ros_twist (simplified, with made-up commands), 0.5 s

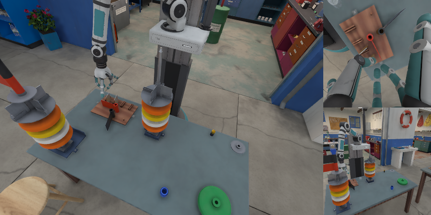R 400 -317 225, 11 2 -99, 19 -98 0, 18, tips 0 -17 147, 113 -37 129, 10 13 146, -10 14 147, -113 -36 129. Base. Camera 1009 274 913, -65 -19 -74, -37 93 8

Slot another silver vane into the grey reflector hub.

twist: {linear: {x: -0.121, y: -0.102, z: -0.126}, angular: {x: 0.04, y: -0.15, z: 0.08}}
gripper: {position: 0.019}
thumb: {thumb_x: 0.000, thumb_y: 0.000, thumb_z: 0.000}
index: {index_x: 0.000, index_y: 0.000, index_z: 0.000}
middle: {middle_x: 0.000, middle_y: 0.000, middle_z: 0.000}
ring: {ring_x: 0.000, ring_y: 0.000, ring_z: 0.000}
little: {little_x: 0.000, little_y: 0.000, little_z: 0.000}
cmd_vel: {linear: {x: 0.000, y: 0.000}, angular: {z: 0.000}}
